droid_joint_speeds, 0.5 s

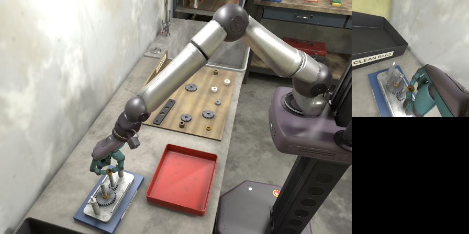R joints -13 57 23 72 -26 17 20, 653 345 976, -7 16 -99, 90 43 0, 7, tips 18 31 106, 18 61 108, 7 45 63, -10 43 56, -22 41 51. Torso joints 771. Base. Camera 357 810 1697, 13 -72 -68, -98 -20 1

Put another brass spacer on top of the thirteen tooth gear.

[-0.05, 0.16, -0.08, -0.03, -0.02, -0.15, 0.02, 1.00, 0.000, 0.000, 0.000, 0.000, 0.000, 0.000, 0.000, 0.000, 0.000, 0.000, 0.000, 0.000, 0.000, 0.000, 0.000, 0.000, 0.000, 0.000, 0.000]
